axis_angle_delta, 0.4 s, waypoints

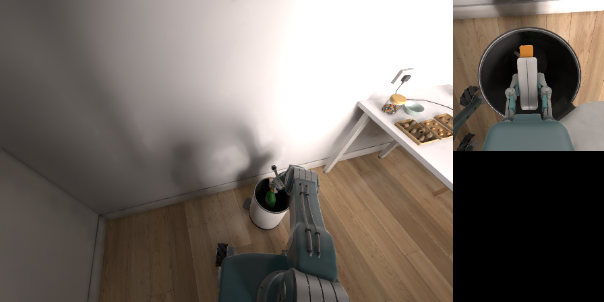R 616 -72 402, 31 12 -94, 37 -93 1, 24. Base. Head 6 52. Camera 18 161 1476, 62 6 -79, 10 -100 0

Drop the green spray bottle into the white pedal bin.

position: 0.1 -0.1 -1.6; rotation: -0.30 -0.27 -0.92 0.2; gripper: 6.2
